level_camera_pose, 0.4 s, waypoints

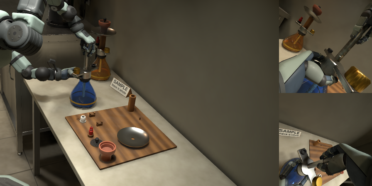R -166 562 1395, 0 100 0, 97 0 -24, 10, tips 14 24 104, 20 47 105, 4 48 105, -9 37 47. L -171 678 1397, 92 0 -40, -40 1 -92, 50, tips 13 -7 104, 18 -69 105, 4 -69 105, -11 -67 102. Base. Camera 834, 7 46 88, 99 -15 0
R459640599500600500597500476010t500500500i500500500m500500500r500500500 L457669599592500460460501408050t500500500i500500500m500500500r500500500 B500500500

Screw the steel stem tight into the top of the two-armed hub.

R458641598500600500546500411000t500515495i499495498m500491495 L457671599592501460460500408035t501463490i498519497m500512497r500505500
